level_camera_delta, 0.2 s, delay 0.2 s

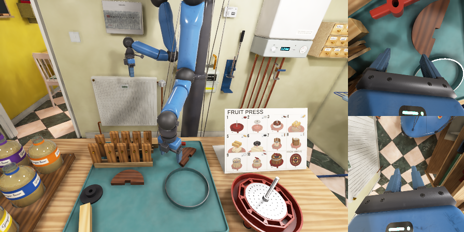R -305 401 1217, 0 100 0, 41 0 -91, 30. L 12 567 555, 10 98 15, 84 0 -54, 80. Base. Camera 617, 2 53 85, 100 -5 0

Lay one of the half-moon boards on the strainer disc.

R500500500500500500500 L515501504500500500500 B500500500
